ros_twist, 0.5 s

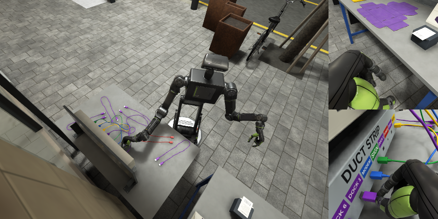R 566 -596 56, 64 -39 -66, -52 -85 0, 0, tips 15 41 123, 17 53 124, 6 44 70, -10 40 62, -22 40 56. L 395 454 178, 39 -45 -80, -75 -67 1, 18, tips 15 -23 124, 15 -70 125, 6 -43 74, -10 -41 66, -22 -39 60. Base. Camera 985 -277 1310, -57 -2 -82, -15 99 8

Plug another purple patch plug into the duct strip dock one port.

right_twist: {linear: {x: 0.015, y: 0.000, z: 0.003}, angular: {x: 0.00, y: 0.00, z: 0.00}}
right_gripper: {position: 0.000}
right_thumb: {thumb_x: 0.001, thumb_y: 0.007, thumb_z: 0.000}
right_index: {index_x: 0.001, index_y: -0.006, index_z: -0.002}
right_middle: {middle_x: 0.000, middle_y: 0.002, middle_z: -0.004}
right_ring: {ring_x: 0.000, ring_y: 0.004, ring_z: -0.005}
right_little: {little_x: 0.002, little_y: 0.002, little_z: -0.005}
left_twist: {linear: {x: -0.003, y: 0.001, z: 0.001}, angular: {x: 0.00, y: 0.00, z: 0.00}}
left_gripper: {position: 0.019}
left_thumb: {thumb_x: 0.000, thumb_y: 0.000, thumb_z: 0.000}
left_index: {index_x: 0.000, index_y: 0.000, index_z: 0.000}
left_middle: {middle_x: 0.000, middle_y: 0.000, middle_z: 0.000}
left_ring: {ring_x: 0.000, ring_y: 0.000, ring_z: 0.000}
left_little: {little_x: 0.000, little_y: 0.000, little_z: 0.000}
cmd_vel: {linear: {x: -0.001, y: 0.000}, angular: {z: -0.002}}
